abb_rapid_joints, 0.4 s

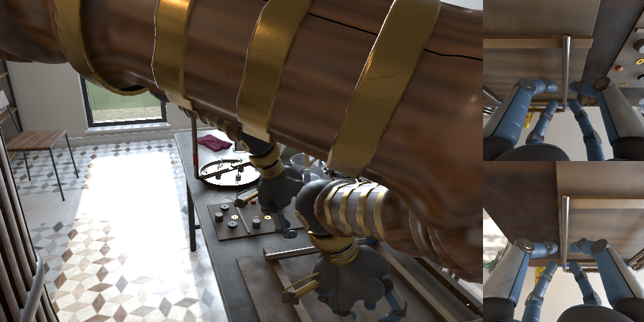R joints 45 80 -130 119 31 -62 55, 596 -177 150, 42 0 -91, 65 70 30, 41, tips 0 -30 179, 30 0 179, 0 30 179, -30 0 178. L joints 58 55 -116 117 24 -78 27, 598 151 145, 42 0 -91, -64 71 -29, 40, tips 0 30 179, 30 0 179, 0 -30 179, -30 0 179. Torso joints 499. Base. Camera 235 -593 685, 25 88 -40, 96 -27 1
T_ROB_R: MoveAbsJ [44.6,80.4,-130.4,118.7,30.7,-62.5,54.6], vmax, fine, tool0;
T_ROB_R: g_MoveTo 40.5;
T_ROB_R: Set_thumb [0.0,-30.0,178.5];
T_ROB_R: Set_index [29.8,0.2,178.9];
T_ROB_R: Set_middle [0.1,30.1,179.0];
T_ROB_R: Set_ring [-30.4,-0.4,178.4];
T_ROB_L: MoveAbsJ [57.8,55.5,-116.3,117.3,24.0,-78.1,27.4], vmax, fine, tool0;
T_ROB_L: g_MoveTo 40.4;
T_ROB_L: Set_thumb [0.0,30.3,178.7];
T_ROB_L: Set_index [30.2,-0.1,178.8];
T_ROB_L: Set_middle [-0.2,-29.7,179.0];
T_ROB_L: Set_ring [-30.0,0.3,178.9];
Set_torso [499.2];
Set_base [0.0,0.0,0.0];

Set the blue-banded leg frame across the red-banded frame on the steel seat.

T_ROB_R: MoveAbsJ [44.2,77.2,-132.6,114.7,27.5,-60.5,54.7], vmax, fine, tool0;
T_ROB_R: g_MoveTo 40.7;
T_ROB_R: Set_index [29.8,0.2,178.6];
T_ROB_R: Set_middle [0.1,30.1,178.8];
T_ROB_R: Set_ring [-30.8,-0.4,178.6];
T_ROB_L: MoveAbsJ [58.2,53.9,-118.8,114.2,21.5,-74.8,27.6], vmax, fine, tool0;
T_ROB_L: g_MoveTo 40.8;
T_ROB_L: Set_thumb [0.0,30.4,178.7];
T_ROB_L: Set_index [30.6,-0.1,179.1];
T_ROB_L: Set_middle [-0.2,-30.1,179.1];
T_ROB_L: Set_ring [-29.8,0.3,179.1];
